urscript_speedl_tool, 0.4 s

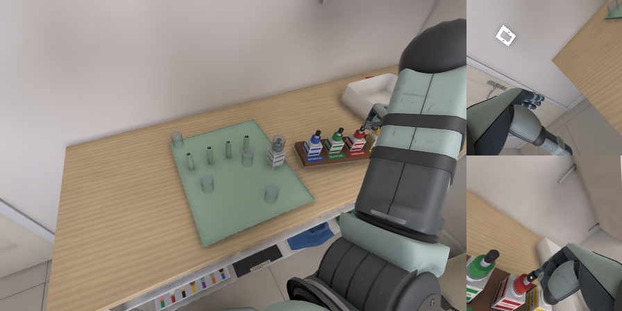R 431 460 540, -2 95 32, 22 -30 93, 0, tips 18 37 68, 14 40 105, 5 37 63, -9 34 56. L -494 395 83, 0 100 0, 54 0 -84, 81, tips 13 10 103, 18 -89 104, 3 -89 105, -11 -90 102. Base. Head -33 48. Camera 598, 0 75 66, 100 0 0

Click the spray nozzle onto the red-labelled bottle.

speedl(in_tool([-0.002, -0.003, 0.006, 0.00, 0.00, 0.00]), a=5) # right
rq_move(255) # right
set_thumb([0.000, 0.000, 0.000]) # right
set_index([0.000, 0.000, 0.000]) # right
set_middle([0.000, 0.000, 0.000]) # right
set_ring([0.000, 0.000, 0.000]) # right
speedl(in_tool([0.000, 0.000, 0.000, 0.00, 0.00, 0.00]), a=5) # left
rq_move(0) # left
set_thumb([0.000, 0.000, 0.000]) # left
set_index([0.000, 0.000, 0.000]) # left
set_middle([0.000, 0.000, 0.000]) # left
set_ring([0.000, 0.000, 0.000]) # left
set_base([0.000, 0.000, 0.000])
set_head([0.00, 0.00])
